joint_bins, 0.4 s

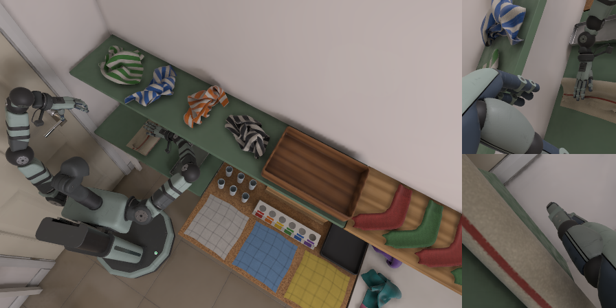R joints 127 41 31 98 -21 -28 -76, 542 -94 16, 16 47 -87, 27 82 50, 25, tips 47 87 62, 23 121 81, 3 129 86, -15 122 82. L joints 170 13 38 43 -45 -104 22, 347 103 462, 6 5 -100, -66 76 0, 81, tips 13 10 103, 18 -89 104, 3 -90 105, -11 -90 102. Torso joints 437. Base. Camera -144 -602 1431, 42 3 -91, 19 -98 6

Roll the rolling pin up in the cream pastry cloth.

124 128 127 128 126 129 126 79 128 128 128 128 128 128 128 128 128 128 128 128 128 128 128 128 128 128 128 255 128 128 128 128 128 128 128 128 128 128 128 128 128 128 128 128
